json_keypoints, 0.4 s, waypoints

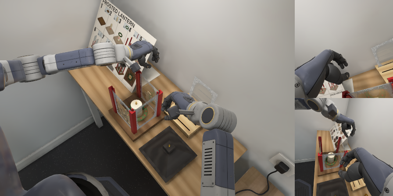R 461 -111 250, -24 32 -92, 68 73 7, 16, tips 15 31 125, 24 62 125, 7 63 126, -10 41 66, -22 39 59. L 603 82 248, 37 -16 -92, -93 1 -37, 18, tips 15 -31 124, 24 -64 125, 7 -63 125, -10 -40 66, -22 -39 60. Base. Camera 138 -306 900, 42 36 -83, 67 -74 1
{"right": {"points": [490.0, -149.8, 359.6, 448.5, -124.5, 248.4, 473.3, -98.1, 251.0], "thumb": [15.1, 31.1, 124.6], "index": [23.8, 62.1, 125.4], "middle": [6.7, 62.6, 125.5], "ring": [-10.0, 40.6, 66.4], "little": [-21.8, 39.5, 59.1]}, "left": {"points": [559.2, 100.6, 358.3, 585.6, 81.8, 241.2, 620.7, 81.2, 255.3], "thumb": [14.9, -30.6, 124.3], "index": [24.1, -63.5, 125.0], "middle": [6.7, -63.2, 125.0], "ring": [-10.1, -40.2, 65.9], "little": [-21.7, -38.7, 59.8]}, "base": [0.0, 0.0, 0.000]}

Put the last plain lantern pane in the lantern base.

{"right": {"points": [466.4, -244.3, 351.0, 436.0, -201.1, 241.8, 470.7, -189.8, 242.7], "thumb": [15.2, 30.9, 124.6], "ring": [-10.0, 40.6, 66.5], "little": [-21.7, 39.5, 59.3]}, "left": {"points": [594.9, -40.8, 333.2, 646.3, -52.4, 223.8, 677.3, -54.6, 245.1], "thumb": [14.9, -31.3, 124.3], "middle": [6.6, -62.4, 125.1], "ring": [-10.1, -40.3, 65.7], "little": [-21.4, -38.6, 59.8]}}
